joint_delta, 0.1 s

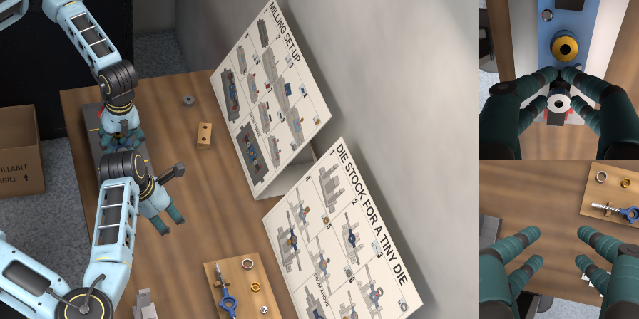R joints 82 54 -80 128 -114 82 -30, 463 -139 1036, 42 10 -90, 24 -97 1, 38, tips 19 -27 131, 19 27 131, -19 27 131, -19 -27 131. L joints 91 45 -103 114 -94 78 74, 417 144 944, -1 0 -100, 100 9 -1, 3, tips 19 10 131, 19 -10 131, -19 -20 131, -19 20 130. Torso joints 743. Base. Camera 224 -1083 2387, 24 60 -76, 96 -28 8

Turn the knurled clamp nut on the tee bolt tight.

R500501500501500499500501t500500499i500500500m500501500r500500500 L500484503475502501121499t500500500i500500500m500517494r500483494 B500500500
